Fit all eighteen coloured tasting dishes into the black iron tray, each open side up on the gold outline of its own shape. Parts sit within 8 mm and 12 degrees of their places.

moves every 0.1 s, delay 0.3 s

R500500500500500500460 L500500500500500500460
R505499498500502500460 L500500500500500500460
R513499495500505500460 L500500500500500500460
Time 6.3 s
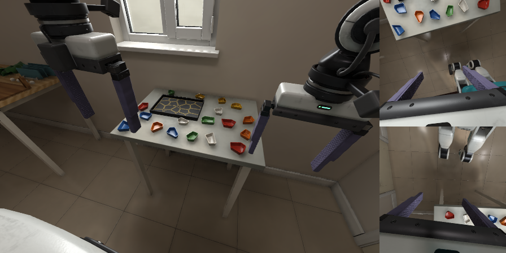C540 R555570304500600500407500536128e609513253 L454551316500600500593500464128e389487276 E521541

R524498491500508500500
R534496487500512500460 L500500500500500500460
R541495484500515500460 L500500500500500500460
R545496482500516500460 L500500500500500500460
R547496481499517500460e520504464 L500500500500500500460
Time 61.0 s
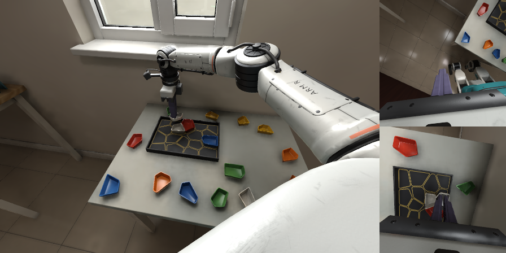C545 R480613379500600500516500599006e536533330 L404549252500600500588500547000e392486178 E472546

R500517499500501500500
R499515500
R500512500
R500508500
hold
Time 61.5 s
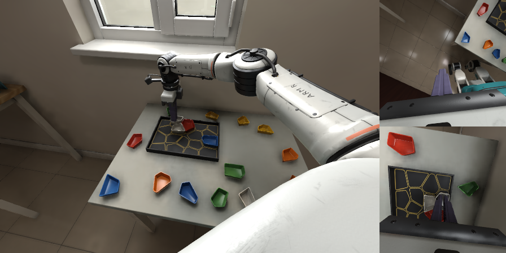C545 R480619378500600500517500599006e536536330 L404549252500600500588500547000e392486178 E472546

R500502500
hold
hold
R500502500500500500495
hold
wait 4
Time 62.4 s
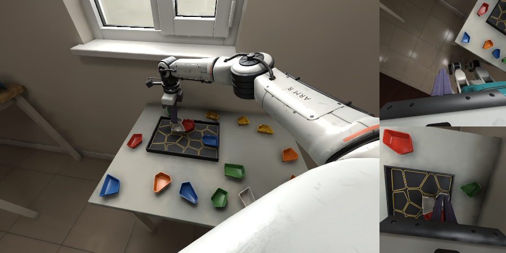C545 R480621379500600500517500598006e535538330 L404549252500600500588500547000e392486178 E472546

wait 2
R500489500
R502479500
R510481499500499500500
R521488496499498500500
R535492494499496500500
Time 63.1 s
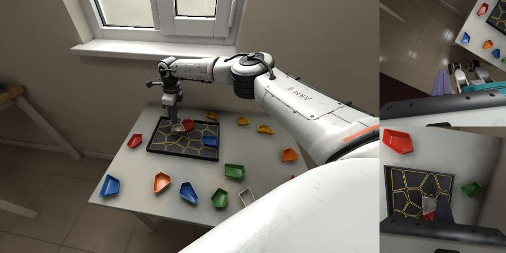C545 R480620378500600500517500599000e535537329 L404549252500600500588500547000e392486177 E472546

R546495491500495500500
R553496489500494500500
R556497489499493500500e557490494
R558499489499493500500
R558500488499494499500
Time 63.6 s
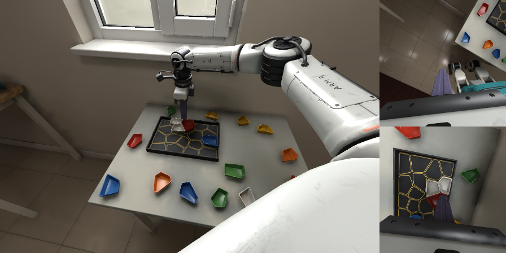C545 R495613376500600501512499599000e555530332 L404549252500600500588500547000e392486178 E472546

R558500489499494499500
R558501490499493500500
R559502493499493500500
R558503497499493499500
R555503506500494499500
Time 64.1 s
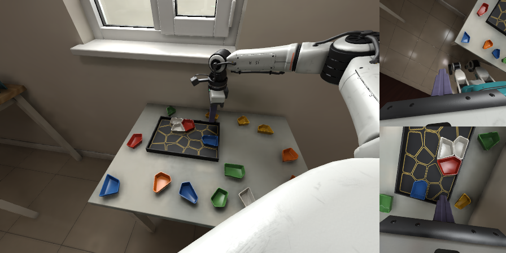C545 R527612370500600501499499600000e586527326 L404549252500600500588500547000e392486178 E472546

R550503515500495499500e517502487
R538503524503497499500e506499495
R524503529506498498500
R513503522507499498500
R507503513506499499500
